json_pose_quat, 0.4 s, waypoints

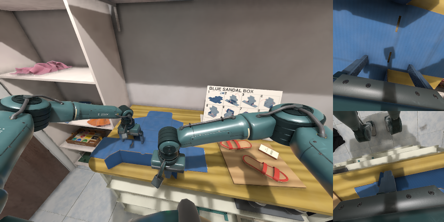R 329 40 82, 1 1 -100, 0 100 1, 0. L 520 280 15, 0 0 -100, -2 100 0, 110. Base. Head 9 35. Camera 114 13 543, 81 13 -58, 15 -99 0
{"right": {"position": [0.329, 0.040, 0.082], "rotation": [0.006, -0.002, 1.000, 0.003], "gripper": 0.000}, "left": {"position": [0.520, 0.280, 0.015], "rotation": [0.002, -0.009, 1.000, 0.000], "gripper": 0.110}, "base": [0.000, 0.000, 0.000], "head": [0.154, 0.615]}

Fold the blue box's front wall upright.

{"right": {"position": [0.334, 0.043, 0.028], "rotation": [0.006, -0.002, 1.000, 0.002]}, "left": {"position": [0.518, 0.281, 0.004], "rotation": [-0.001, -0.002, 1.000, 0.002]}}
